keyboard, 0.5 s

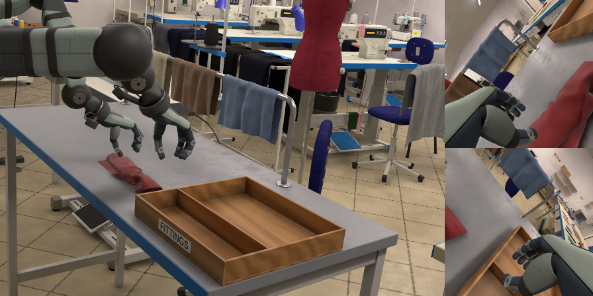R -77 394 1188, -1 100 0, 81 1 58, 28, tips 13 21 104, 18 60 105, 3 62 105, -11 61 102. L -202 473 1426, 21 97 11, -85 24 -47, 31, tips 13 -17 105, 18 -61 105, 3 -61 105, -10 -62 102. Base. Camera 1354, 3 30 95, 100 -9 0

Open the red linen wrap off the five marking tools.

R> a42 f48 w54 e4 x1 index 0 -1 1 middle 0 -2 0 L> a16 f2 w44 k3 e2 j7
